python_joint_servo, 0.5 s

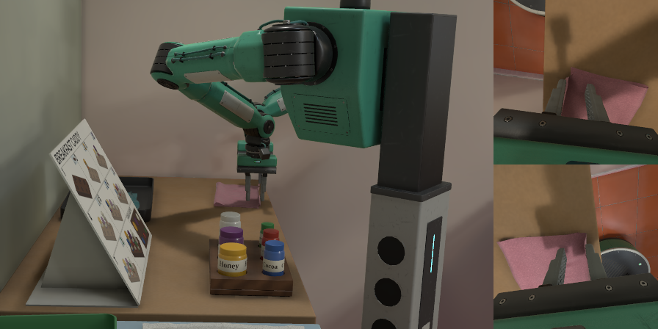R joints 78 57 -107 97 79 -64 -83, 554 -363 29, -1 0 -100, -80 -60 1, 30. L joints 84 -11 -118 87 84 -62 48, 419 -172 29, 0 0 -100, 80 60 0, 30. Torso joints 705. Base. Camera -787 1642 547, 55 -81 -19, -82 -57 4
right.servo_j([1.354, 0.989, -1.873, 1.687, 1.380, -1.113, -1.454])
right.gripper.move(0.030)
left.servo_j([1.458, -0.191, -2.068, 1.515, 1.466, -1.087, 0.840])
left.gripper.move(0.030)
torso.move(0.705)
base.move(0.000, 0.000, 0.000)

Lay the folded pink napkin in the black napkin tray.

right.servo_j([1.355, 1.013, -1.873, 1.707, 1.375, -1.114, -1.457])
left.servo_j([1.456, -0.207, -2.065, 1.517, 1.462, -1.093, 0.858])
